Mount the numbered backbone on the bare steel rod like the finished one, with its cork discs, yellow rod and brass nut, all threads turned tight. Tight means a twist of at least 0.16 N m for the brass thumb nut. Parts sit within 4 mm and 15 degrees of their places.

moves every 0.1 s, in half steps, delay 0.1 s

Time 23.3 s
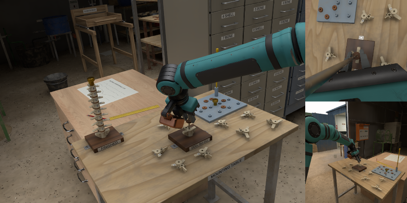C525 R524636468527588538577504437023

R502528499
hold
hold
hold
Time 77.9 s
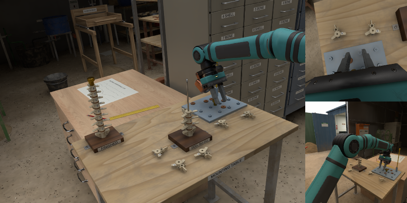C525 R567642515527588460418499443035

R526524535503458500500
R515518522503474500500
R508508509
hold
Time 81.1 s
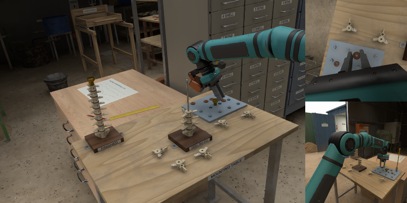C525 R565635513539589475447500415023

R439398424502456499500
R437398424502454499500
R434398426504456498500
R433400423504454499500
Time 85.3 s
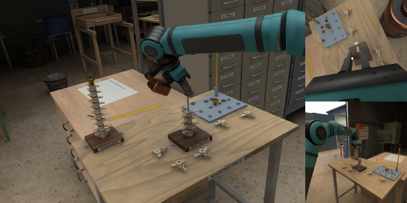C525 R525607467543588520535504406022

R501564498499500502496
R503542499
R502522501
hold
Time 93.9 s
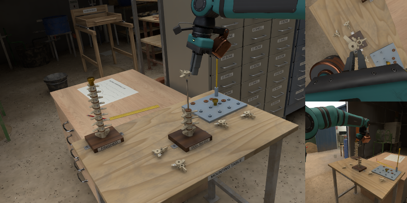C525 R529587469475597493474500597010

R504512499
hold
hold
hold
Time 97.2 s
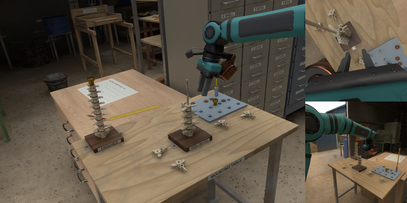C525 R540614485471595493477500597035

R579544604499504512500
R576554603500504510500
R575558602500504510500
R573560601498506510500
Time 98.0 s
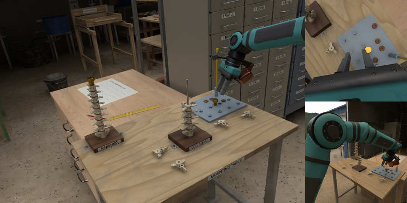C525 R566633522458590492483501598035

R536564585501502506500
R525552567
R517538545499500504500
R510522526
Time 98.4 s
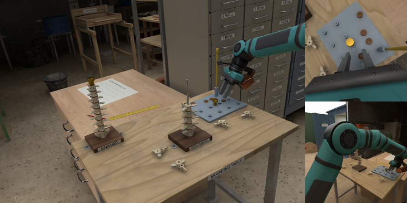C525 R572645536454589492483500599035

hold
hold
hold
hold
hold
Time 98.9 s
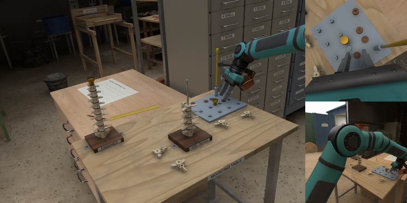C525 R573647539454588492483500599035

hold
R499496496
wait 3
R500498498
R500506498
R500516498
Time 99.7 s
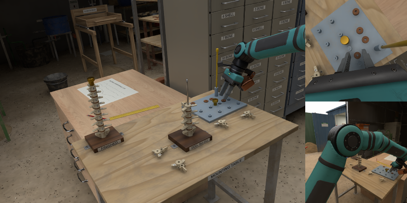C525 R572647538454588492483500599035

R500520498
R500518498
R500510498
R500502498502502500497
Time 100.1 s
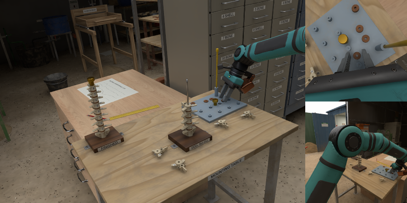C525 R572651538454588492483501599035

R500498498
hold
R500496498500500500497
hold
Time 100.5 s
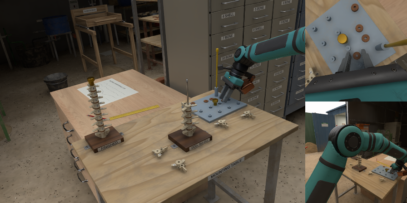C525 R572651538453588493484500599029

R500496498500500500497
hold
R500496498500500500497
hold
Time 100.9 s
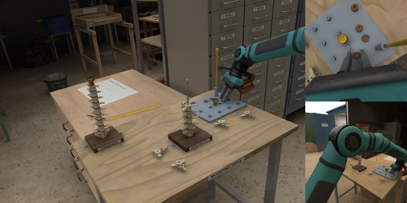C525 R572651538453588492484500599023

R500498498500500500497
hold
R498498498500500500497
R499494496
R498476488500498500500
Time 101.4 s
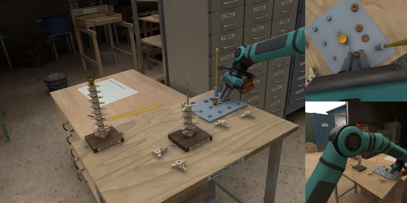C525 R572651538453588492484500599022

R496452475
R488426447502494500500
R479410421502492500500
R464402402500488502500
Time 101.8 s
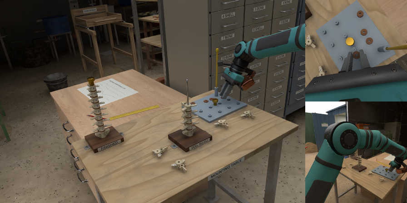C525 R571643533453588491482500598022

R453400395500486502500
R436404397500482500500
R427406399500480500500
R418408400500478500500
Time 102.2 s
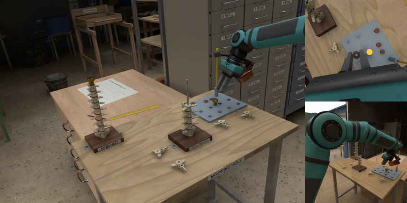C525 R561625514454588487472500596022

R416410402498476499500
R414412402498476499500
R415414401500476500500
R416416399500476500500
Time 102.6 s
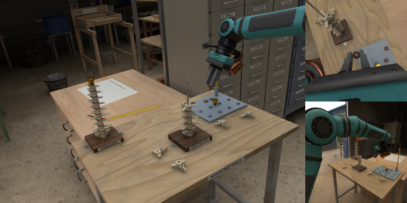C525 R548612499457588481460500592022

R417414397500476500500
R418416395500474500500
R420420395499474502500
R431428401499476502500
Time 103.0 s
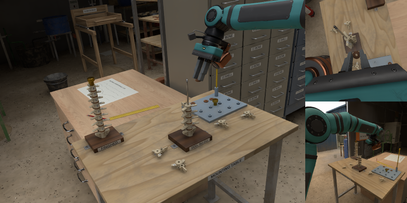C525 R532596480461588475446500584022

R439438413499480502500
R455456432500484500500
R469470452500490500500
R484486472500494500500
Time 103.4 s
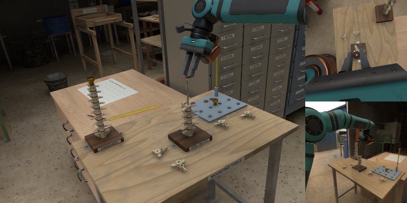C525 R523588468463588471438500578022

R494492488
hold
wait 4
R503498500
hold
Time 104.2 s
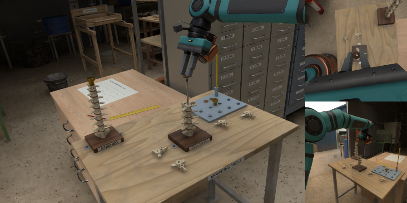C525 R522587466464588470436500577022

hold
hold
R503502500
R504506501
R504510501
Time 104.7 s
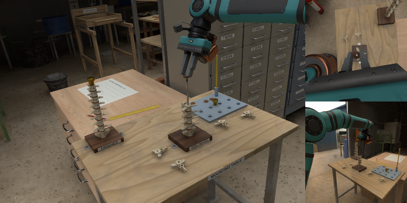C525 R522587466464588470436500577022

R503510500
R503510497
R503510497
hold
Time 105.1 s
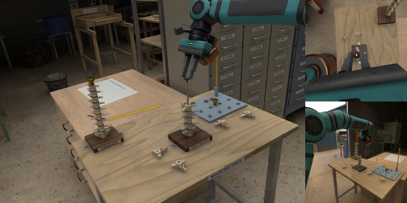C525 R522590466464588470436500577022

hold
hold
hold
R501512498500500500496
R501530498
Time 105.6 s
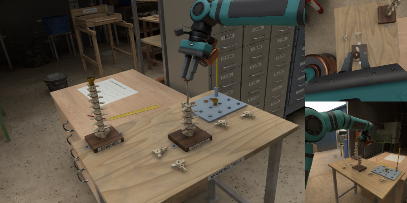C525 R523591466464588470436500577022

R500562500
R500588500
R500598497
R503594497
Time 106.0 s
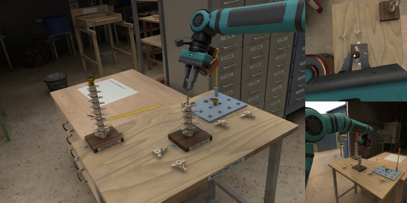C525 R522602466464588470436500577022

R503574497
R501552498
R501526498
hold
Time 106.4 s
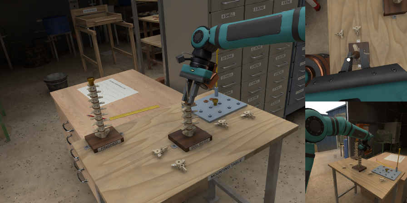C525 R522615466464588470436500577022

R501500498
hold
hold
R501498498500500500511
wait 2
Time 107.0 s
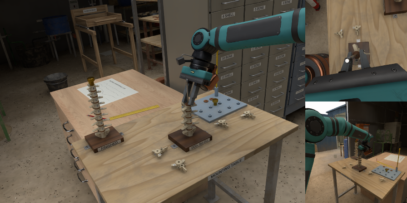C525 R522615466464588470436500577025

hold
R506488502
R516472508501498498500
R541462523503494497500
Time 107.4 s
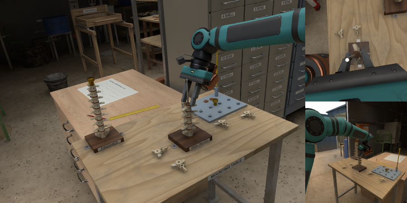C525 R523614467464588470436500577033

R572464541505490494500
R600480558508486491500
R619502567511484491500
R625528568511484488496
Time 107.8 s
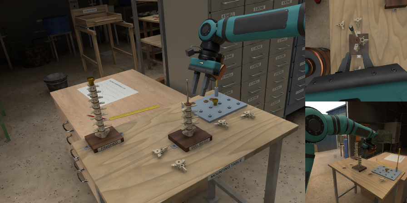C525 R535610474469591471432500573033

R623552565510484490500
R619572562510484490500
R616580561509484492500
R615584558509486492500
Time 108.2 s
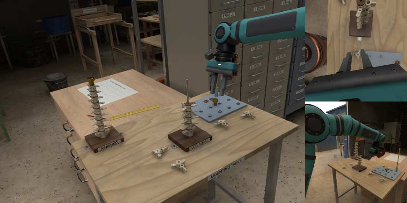C525 R556619486476594474425500566029

R611586558509486492500
R610588557509486492500
R610586558509486493500
R606578557510486493500
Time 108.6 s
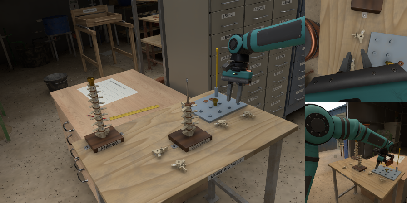C525 R575634496482596476420500560029

R598566552510488493500
R579550543508490494500
R556538530507492496500
R534524519
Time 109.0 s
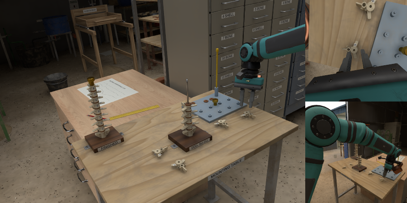C525 R591646505487597480416500554029

hold
hold
hold
hold
hold
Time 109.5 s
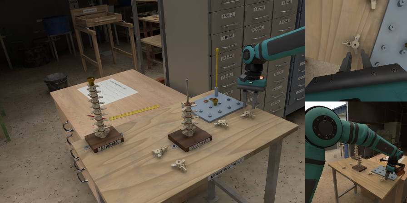C525 R594648507488597481415500553029

hold
R500496496
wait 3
R499510498
R501522497
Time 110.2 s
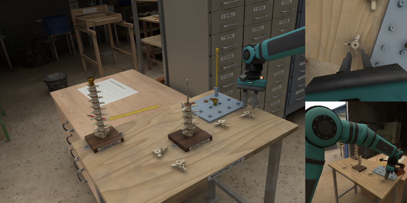C525 R594648507488597481415500553029

R501530497500502500500
R501528497
R501518497
R501506497500500500471
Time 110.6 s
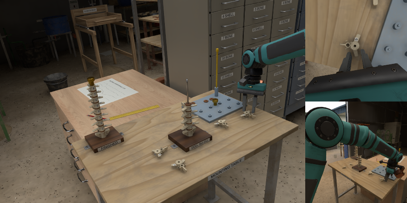C525 R594653507488597481415500553029

hold
hold
hold
R499494498
R494478494502494499500
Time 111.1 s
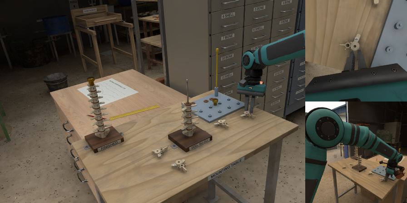C525 R594654507488597480415500553010

R486458490502486499500
R468436480502466499500
R450426469501446502500
R434418460500426500500
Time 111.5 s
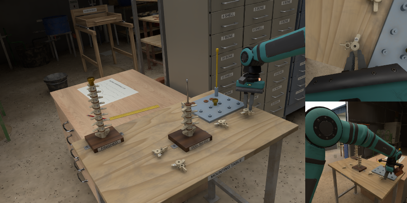C525 R592648505490598480411500546010

R425412455500416500500
R420410452500410500500
R420412453498408500500
R422416455498408500500
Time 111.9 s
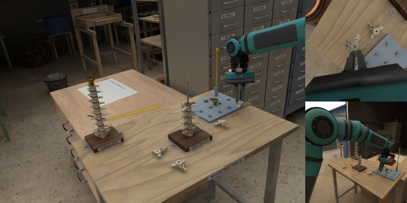C525 R580634499500598478400500501010

R421418455498408500500
R423418455500408500500
R424416458500408500500
R424412460500408500500
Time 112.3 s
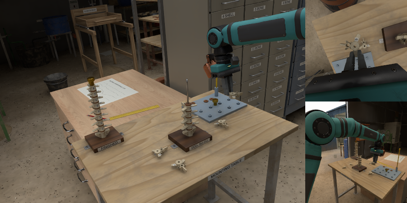C525 R566620491512597481415500447010

R424408460497408500500
R421410458499408501500
R421416455500408500500
R420424450500408500500
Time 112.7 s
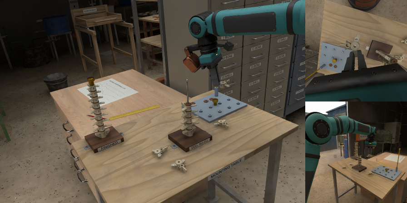C525 R551603484521597491462500407010

R420434449500408500500
R421442447500408500500
R422450445500408500500
R421458444500410500500
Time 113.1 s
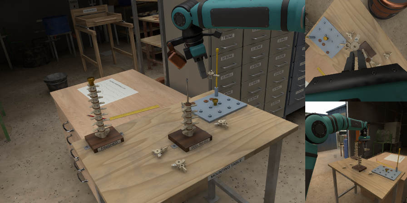C525 R539593476523597502510500400010

R423466444500412500500
R431474451500422500500
R441482458499432502500
R458492470499450502500
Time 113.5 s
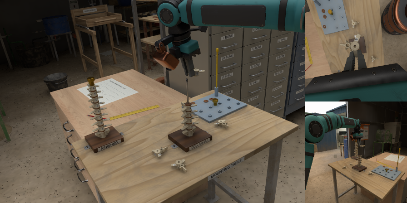C525 R524587466518597514563500422010

R472498478499466501500
R486500488500482500500
hold
hold
